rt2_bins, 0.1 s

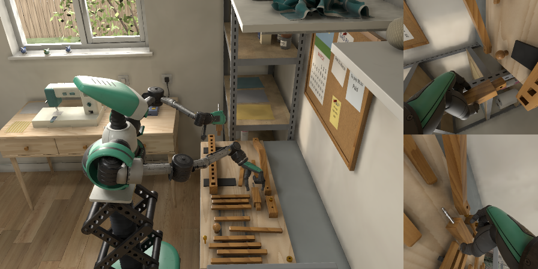R 647 -3 66, 0 -57 -82, 100 1 0, 36, tips 15 12 125, 15 82 126, 6 44 74, -10 40 66, -22 39 60. L 488 461 191, 2 89 -45, -100 2 1, 17, tips 16 -24 124, 15 -67 125, 7 -45 62, -10 -43 56, -22 -42 51. Base. Camera 425 -1316 1185, -2 85 -52, 100 0 -3

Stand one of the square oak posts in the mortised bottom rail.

0 128 128 128 128 128 128 160 128 128 128 128 128 128 128 128 128 128 128 128 128 128 128 120 131 127 142 127 128 250 128 128 128 128 128 128 128 128 128 128 128 128 128 128 128 128 128 128
